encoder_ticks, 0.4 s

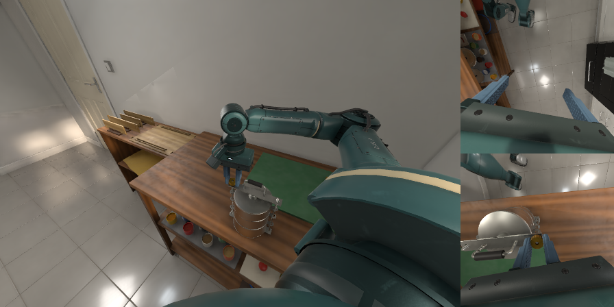R joints 84 68 -79 124 91 -96 115, 366 -272 183, 0 0 -100, 85 52 0, 23. L joints -20 127 34 109 125 -86 36, 388 309 334, 0 0 -100, 0 100 0, 110. Torso joints 416. Base. Head -38 36. Camera 98 -54 540, 64 -50 -59, -61 -79 0
2999,2821,1154,3464,3086,955,3353,23,1816,3494,2436,3288,3473,1064,2453,110,416,0,0,2048,1616,2457

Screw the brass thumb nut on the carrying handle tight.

2999,2821,1154,3464,3086,955,3347,42,1816,3494,2436,3288,3473,1064,2453,110,416,0,0,2048,1617,2457
